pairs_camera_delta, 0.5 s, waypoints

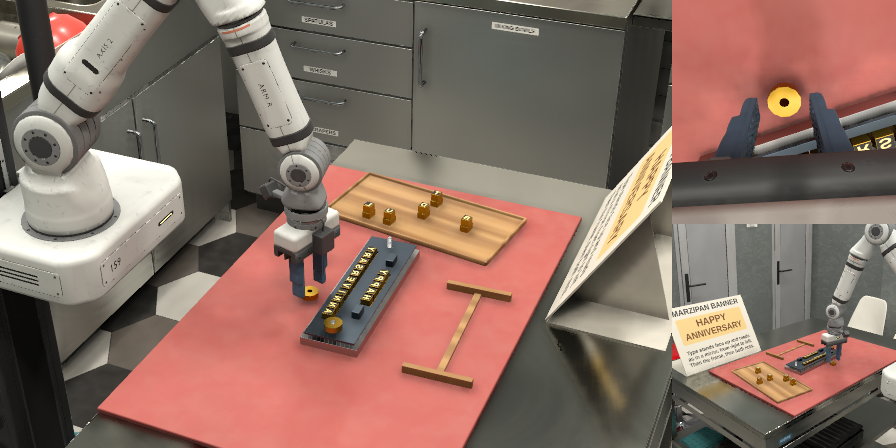R -44 96 1850, 2 85 53, 64 -42 65, 42. Base. Camera 1982, -2 -85 -53

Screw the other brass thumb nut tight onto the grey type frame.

position x=+0 y=+11 z=+7 rotation rx=+0.0 ry=+0.1 rz=+0.0
